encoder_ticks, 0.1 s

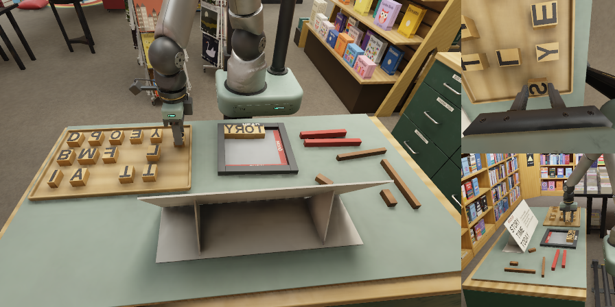R joints 40 17 4 127 -2 36 -123, 353 -234 49, 0 0 -100, -100 4 0, 39. Torso joints 517. Camera 897 -152 498, -71 8 -70, 10 100 2
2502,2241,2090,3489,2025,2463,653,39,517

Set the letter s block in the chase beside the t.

2498,2212,2092,3486,2029,2494,662,30,517
